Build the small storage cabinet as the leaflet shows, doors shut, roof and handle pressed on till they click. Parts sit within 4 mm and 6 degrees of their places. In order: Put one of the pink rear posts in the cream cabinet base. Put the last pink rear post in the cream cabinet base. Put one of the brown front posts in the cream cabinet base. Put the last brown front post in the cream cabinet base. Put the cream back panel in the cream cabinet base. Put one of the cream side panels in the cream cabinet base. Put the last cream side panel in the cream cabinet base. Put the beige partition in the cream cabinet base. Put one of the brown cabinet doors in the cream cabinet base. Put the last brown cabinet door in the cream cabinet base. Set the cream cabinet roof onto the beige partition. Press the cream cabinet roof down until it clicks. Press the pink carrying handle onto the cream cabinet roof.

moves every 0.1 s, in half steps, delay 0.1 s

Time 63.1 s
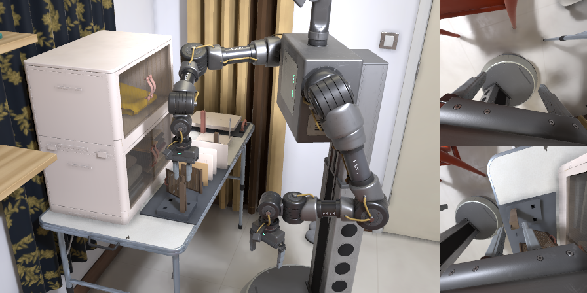C526 R470710606500600500404500529036e478612659 L544758556500600501430499572110e618692536

R500528502
R498530502
R500530500
R500530500
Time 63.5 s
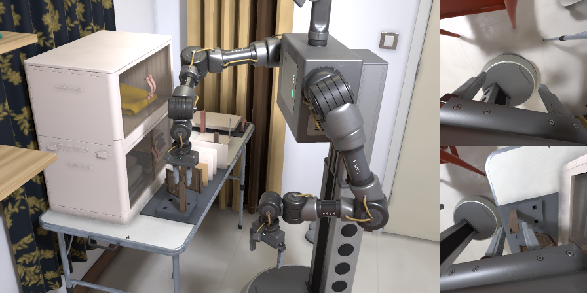C526 R469715606500600500404500529036e478616658 L544758556500600501430499572110e618692536

R500530500
R500530502
R500526502
R500518500498500500464
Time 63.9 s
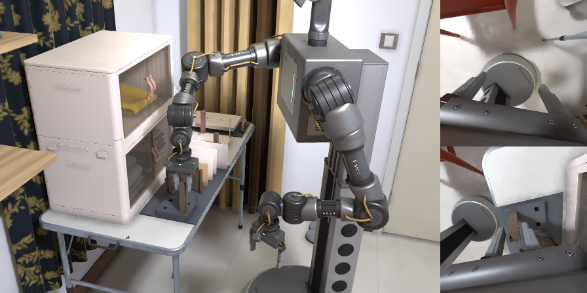C526 R470721606500600500404500529036e479620657 L544758556500600501430499572110e618692536

R500510500
R500504500500500500500
hold
hold
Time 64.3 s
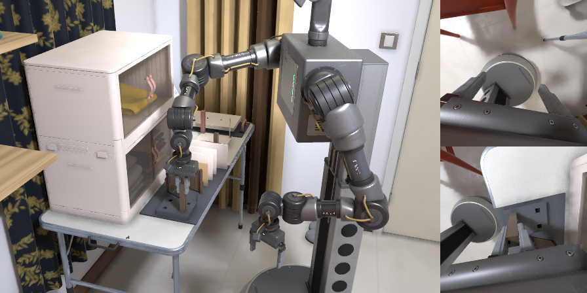C526 R469724606500600500404500529020e479622657 L544758556500600501430499572110e618692536

hold
R500496500
R500476502
R500452502
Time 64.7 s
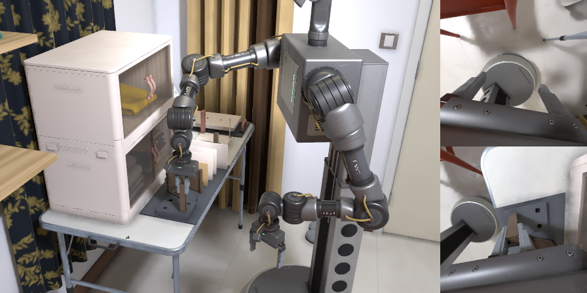C526 R469723606500600500404500529019e479622657 L544759556500600501430499572110e618692536

R500430502
R501416504500502500500
R504408513500508500500
R506404523500514500500
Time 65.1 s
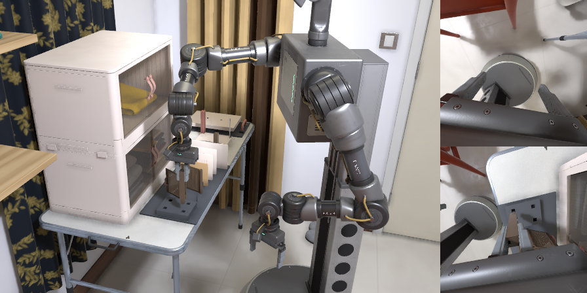C526 R470708607500600500404500530019e478613660 L544758556500600501430499572110e618692536

R510412543500524500500e496422547
R515424560502532498500e500420557
R520442578502542498500
R522458589500550498500e506458588
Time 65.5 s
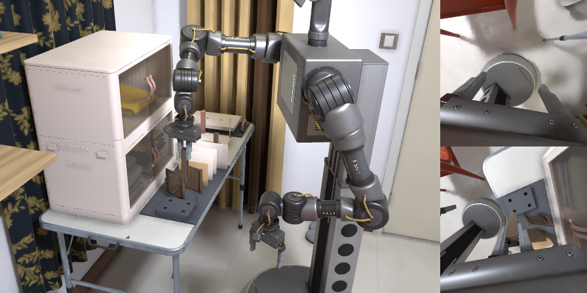C526 R472691617500600500412500547019e477598670 L544759556500600501430499572110e618692536

R524476597500556500500e510464590
R524488601500556500500e514476591
R524494601500558498500
R523496604500558498500
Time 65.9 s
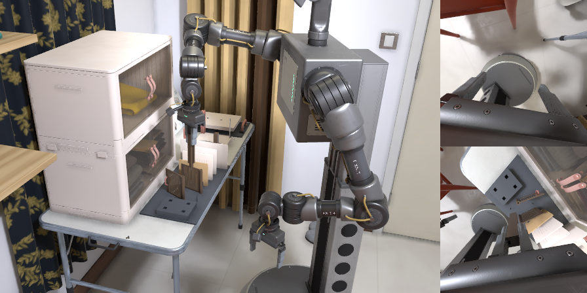C526 R477686637499600500437500578019e479591689 L544759556500600501430499572110e618692536

R518498602500556500500
R516498603502558500500
R512498601502558500500
R510498602500558500500e550498595
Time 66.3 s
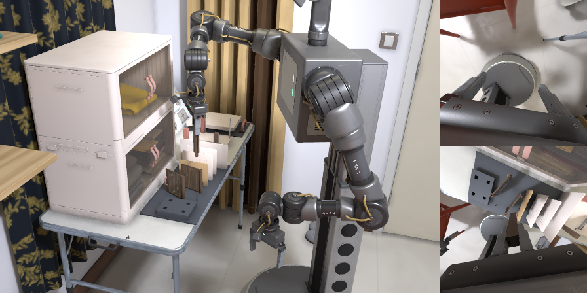C526 R480686659500600500474500597019e484591711 L544758556500600501430499572110e618692536

R509498604500556500500
R505498605500556498500
R500500604500556498500
R498500604502558500500
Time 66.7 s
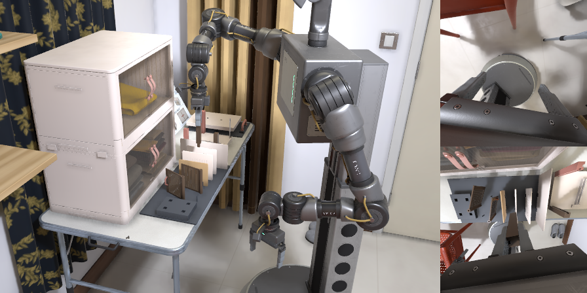C526 R481685680500600499515501599019e496592731 L544758556500600501430499572110e619693536

R496500604502558500500
R494500603500558500500e569506565
R492502605500556500500e567504557
R492504603502556502500
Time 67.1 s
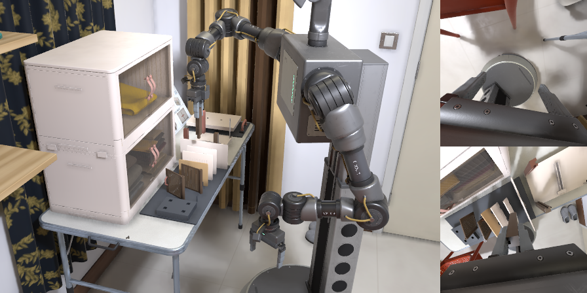C526 R480685702500600499555501584019e510594747 L544758556500600501430499572110e619693536

R493514595502552500500
R493522585502546500500
R494536568500538500500
R495542550500528502500
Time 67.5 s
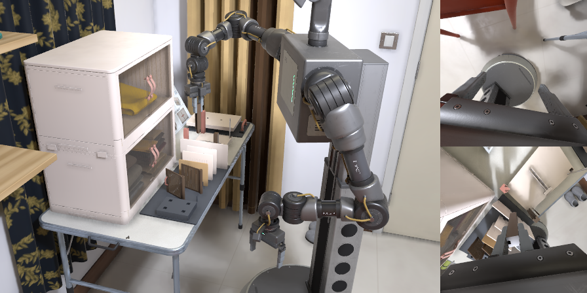C526 R478689721500600500581500559019e521597756 L544758556500600501430499572110e619693536

R497540529502516502500
R499534514502508500500
R499522504
R500510500
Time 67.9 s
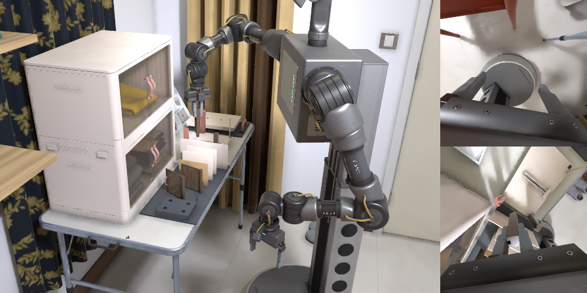C526 R478697727500600500587500550019e523602758 L544758556500600501430499572110e618693536

R500502500
hold
hold
hold
B500500495
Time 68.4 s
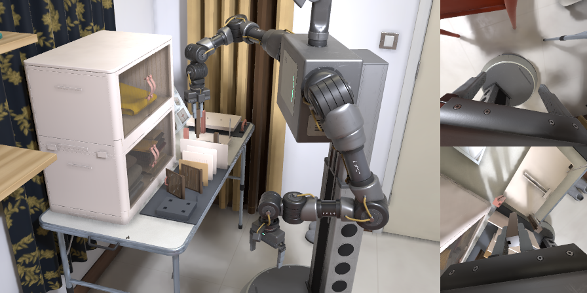C526 R478698727500600500587500550019e523602757 L544758556500600501430499572110e618693536

B500500481
R502500502 B500500463
B500500447
R505500503 L500498502 B500500441
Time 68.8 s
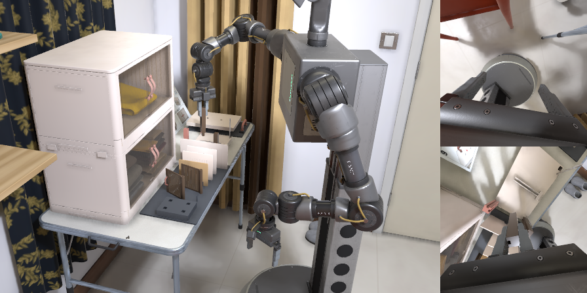C526 R486698735501600500590499543019e530602761 L540759560500600501435499576110e614693535

B500500443
L500500500 B500500455
B500500472
hold
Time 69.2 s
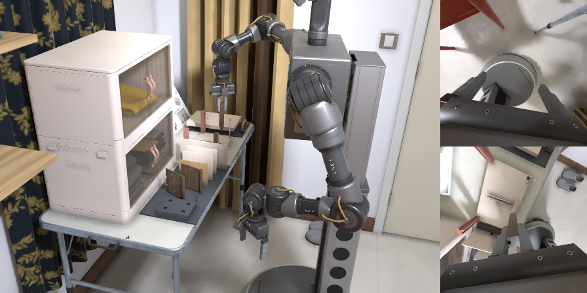C526 R507698750500600500596500529019e556602769 L533758569500600501448499585110e601693532

R495500497
hold
hold
hold
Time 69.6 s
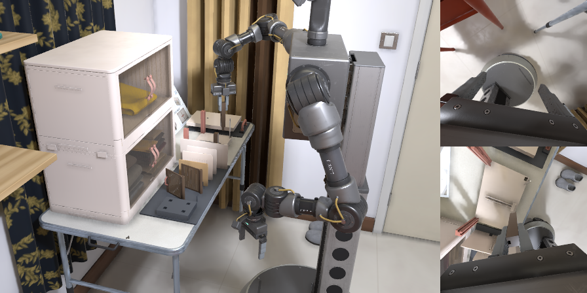C526 R507698750500600500596500528019e558602770 L532758569500600501449499586110e600693532

R502476502
R503452504500502500500
R503432508500506500500
R507426515500510500500
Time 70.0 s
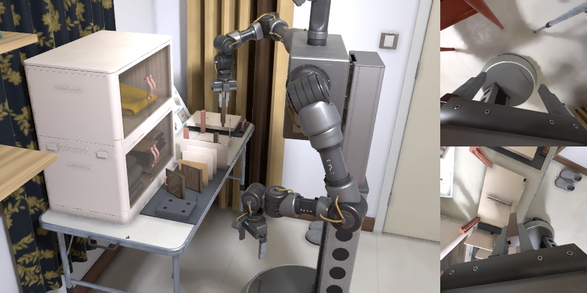C526 R508692751500600500596500527019e560601770 L532758569500600501448499586110e600693532

R512428532500520500500e531468505
R519438549500530500500e535470504
R524460567500538498500e540488507
R528482578500546500500e540504507
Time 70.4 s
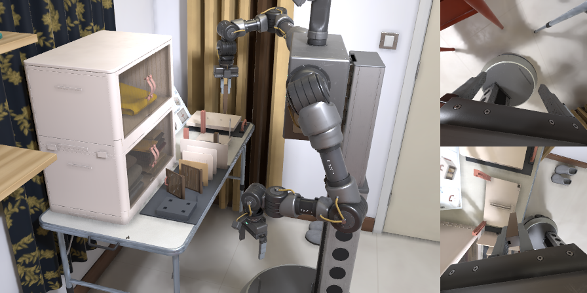C526 R510677759500600500599500511019e567595771 L532758569500600501449499586110e600693532

R529508580500546500500
R530530576502544500500
R523552559502534500500
R515570540502524500500
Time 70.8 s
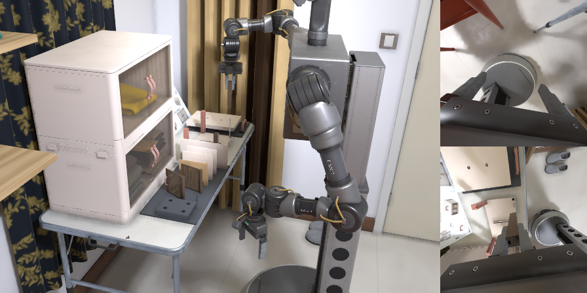C526 R516680775500600500598500479019e574597773 L532758569500600501449499586110e600693532

R506582523500514500500
R504588511500508500500
R501588504
R500586502
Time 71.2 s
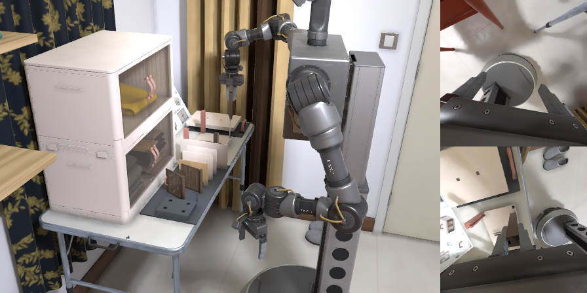C526 R518698779501600500595499470019e573603773 L532758569500600501448499586110e600693532

R500576500
R500568498e487536496 Le500498500
R500552498
R502538500
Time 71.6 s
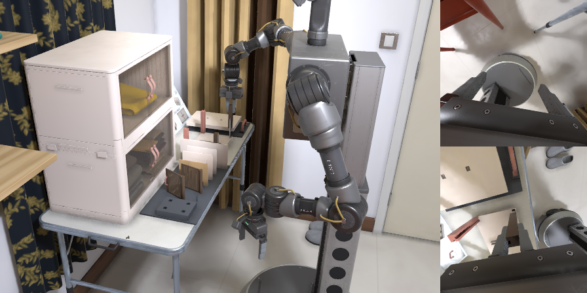C526 R518714780501600500595499470019e568609772 L532758569500600501449499586110e600693532

R500520500
R500510500
hold
hold
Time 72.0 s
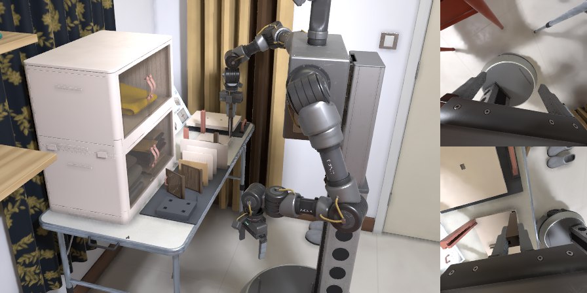C526 R518718780500600500595500470019e567612772 L532758569500600501449499586110e600693532

hold
R500502500
R500506500
R500508500
R500510500
R500510500502500502500
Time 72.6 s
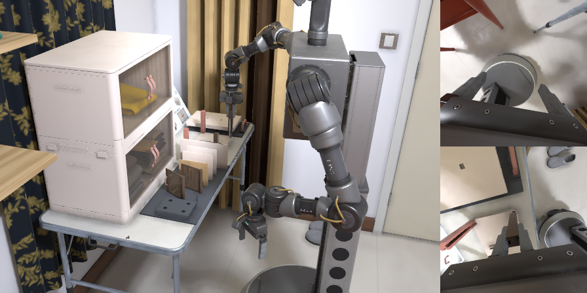C526 R518719780500600500595500470019e566613772 L532758569500600501449499586110e600693532

R500510498
R500510500
R500510500
R498510500
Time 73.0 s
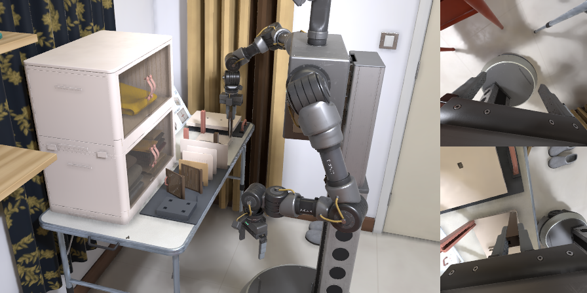C526 R518721780500600501595500470019e566614772 L532758569500600501449499586110e600693532

R498512500
R500510500
R500510500
R500510500
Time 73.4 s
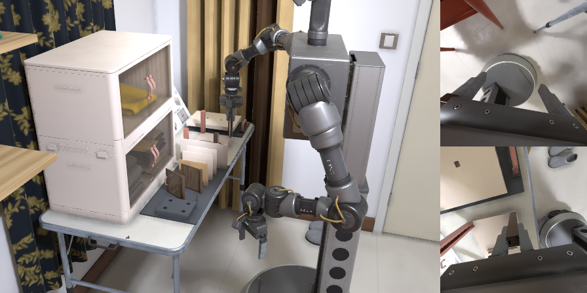C526 R518724780500600501595500470019e565615771 L532758569500600501449499586110e600693532

R498510500
R498510500
R498510500
R500500500
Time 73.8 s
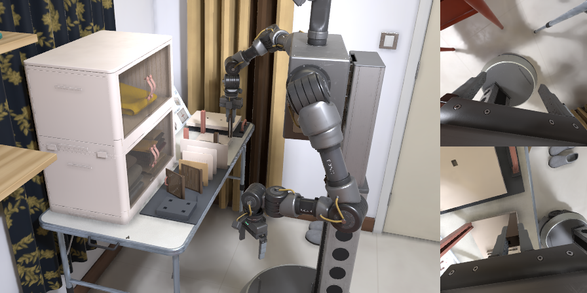C526 R518725780500600500595500470019e564616771 L532758569500600501449499586110e600693532

hold
hold
hold
hold
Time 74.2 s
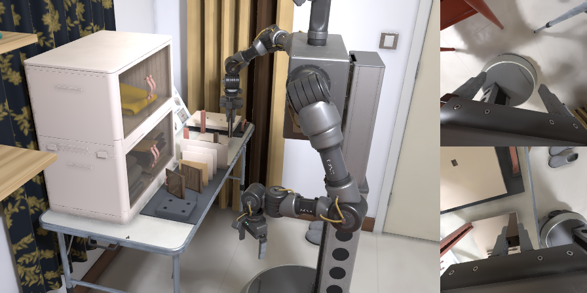C526 R518725780500600500595500470019e564616771 L532758569500600501448499586110e600693532

hold
R498500500500500500514
hold
hold
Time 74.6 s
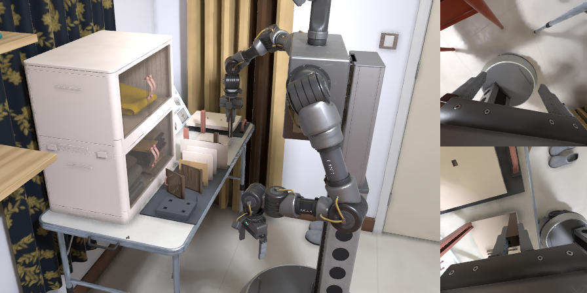C526 R518725780500600501595500470019e564616771 L532758569500600501448499586110e600693532

R500500500
R502496500
R502476500
R500452498
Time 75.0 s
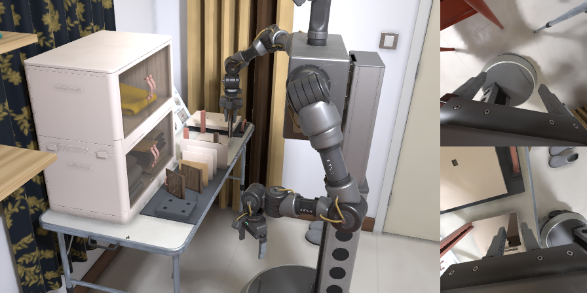C526 R518725780500600501595500470033e564616771 L532758569500600501448499586110e600693532

R497434494500498500500
R494424489500494500500
R487424474500484500500
R478434459500472498497
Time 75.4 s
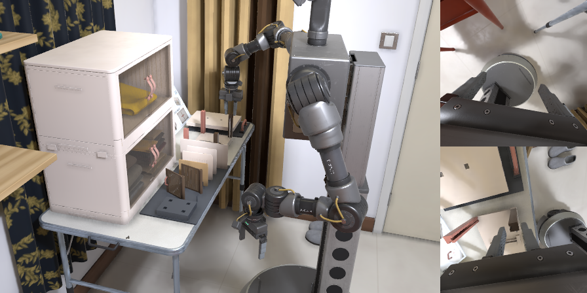C526 R517713779499600501596501472033e569611772 L532758569500600501448499586110e600693532

R467452441500460498500
R458470426500452498500
R455486419500448500496e449486489 Le500500502
R452496415500446500497e441488486
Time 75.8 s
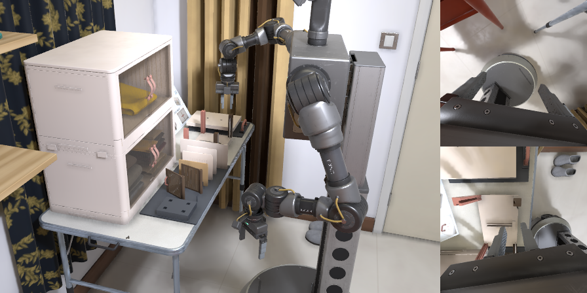C526 R511702767500600501600500498030e566607772 L532758569500600501448499586110e600693532

R452500413498444500500e436492481
R454500413498444498500e431496476
R454500413500444500500e430494474
R452500413500444500500
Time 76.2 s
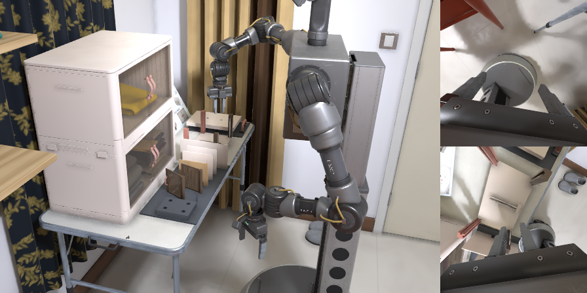C526 R502702749500600500593500537027e552605768 L532758569500600501448499586110e600693532

R452500415500444500500
R454502413500442500500
R454504415500444500500
R455506417500446500500
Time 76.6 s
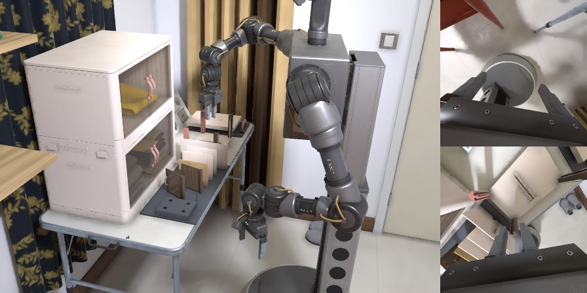C526 R492702731500600501570500572027e537604760 L532758569500600501448499586110e600692532

R456516423498450500500e432500449
R461528432498456500500e439506452
R473540450500466500500e454524459
R484548466500478500500e470532471
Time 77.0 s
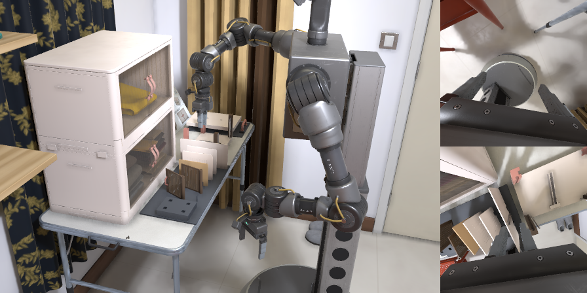C526 R483705715500600500540500592027e523605749 L532758569500600501449499586110e600692532

R491544483500488500500
R495534495
R500522498
R500510498
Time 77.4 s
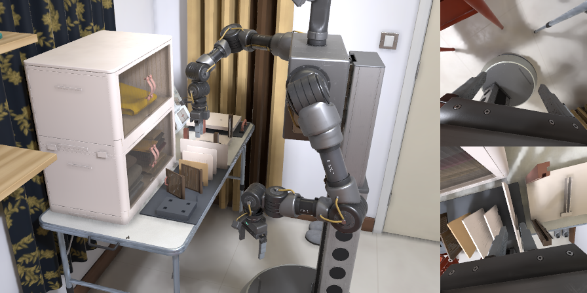C526 R480714710500600500529500596027e518611744 L532758569500600501449499586110e600693532

R500502500
hold
hold
R500500500
hold
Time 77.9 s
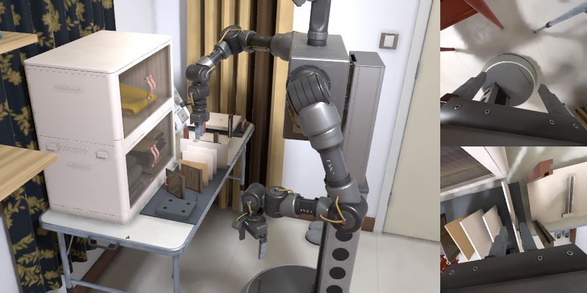C526 R480716710500600500529500596027e518612744 L532758569500600501448499586110e600693532

hold
R500514500
R500528500
R502536500
R500536500
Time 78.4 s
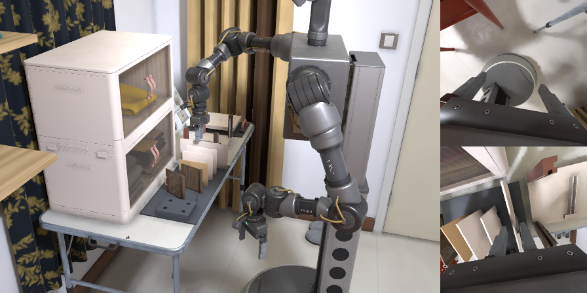C526 R481719710500600500529500596027e517614744 L532758569500600501448499586110e600693532

R500536500
R500536500
R500530498
R502524500498498500473
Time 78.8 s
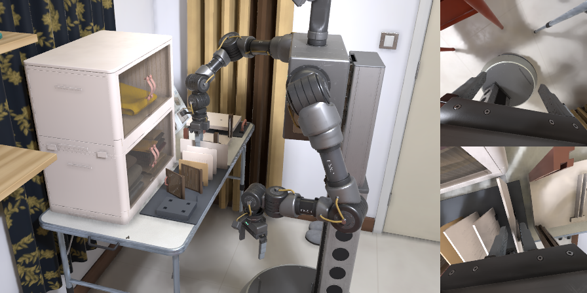C526 R481727710500600500529500596027e517619742 L532758569500600501448499586110e600693532

R500514500
R500506500500500500500
hold
hold
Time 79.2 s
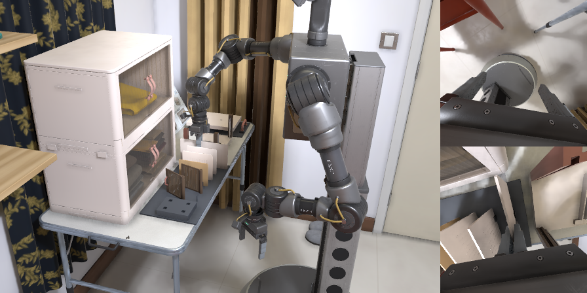C526 R481730710500600500529500596005e517622742 L532758569500600501449499586110e600693532

hold
R500494500
R500474500
R500452500
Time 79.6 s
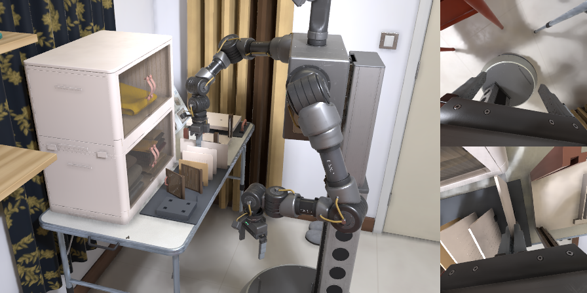C526 R481729710500600500529500596004e516621742 L532758569500600501449499586110e600693532

R502432500
R502416502e509442517
R503406506500504500500e511436518
R506400509500508500500e520434521
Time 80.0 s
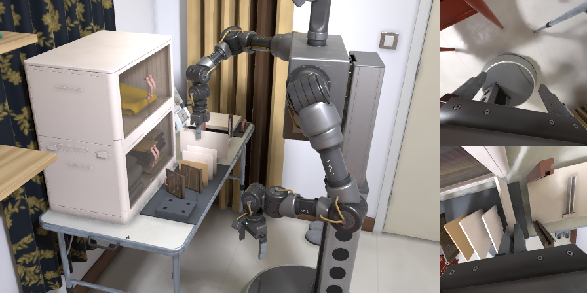C526 R481714710500600500529500596004e518613745 L532758569500600501448499586110e600693532

R511400518500514500500e529434527
R518404531500522498500
R527414546500534498500
R533428559500544498500
